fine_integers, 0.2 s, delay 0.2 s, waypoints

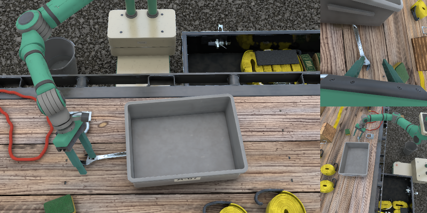R 775 -146 468, 45 29 -84, 89 -27 38, 69. Camera 1189 124 1675, -47 -1 -88, 1 100 -1
77547,-14648,46761,23025,18641,8539,6947

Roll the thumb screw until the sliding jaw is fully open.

77709,-14339,46541,23016,18584,8521,6981
